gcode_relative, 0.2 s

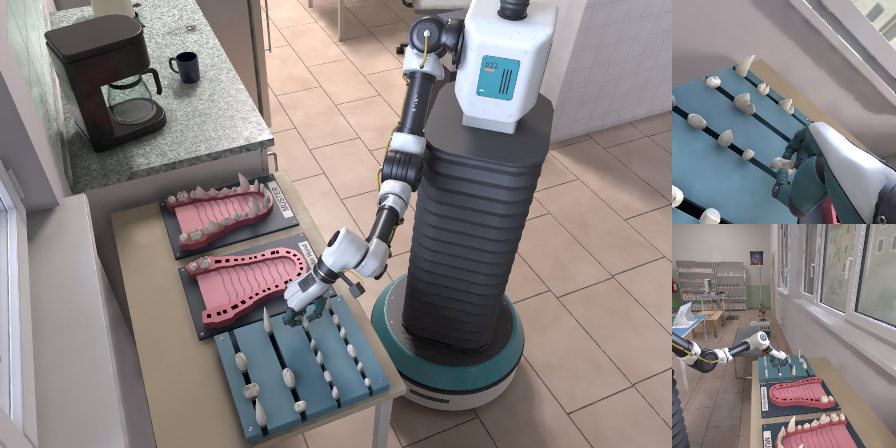R 624 -303 26, 5 -3 -100, 67 -74 6, 3, tips 18 33 107, 19 58 108, 6 43 67, -10 40 60, -21 39 54. Base. Camera 1384 38 1145, -68 -23 -69, -32 95 0

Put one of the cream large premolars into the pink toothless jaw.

G91 G1 X-21.7 Y-36.0 Z10.1 A-0.3 B0.2 C11.3 S0.0
M100 (middle) 0.0 1.0 -1.0
